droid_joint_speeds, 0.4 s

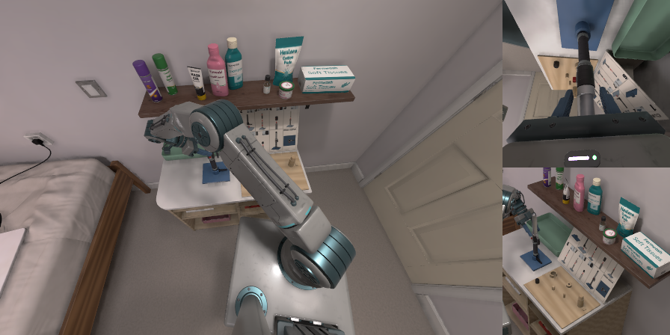R joints -51 58 16 70 -46 86 -37, 457 419 918, 30 -60 -74, 89 45 0, 50. Torso joints 537. Camera -7 159 1534, 53 6 -84, 12 -99 0

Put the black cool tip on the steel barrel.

[0.01, -0.10, 0.01, 0.01, 0.02, 0.07, -0.05, 0.54, 0.000]
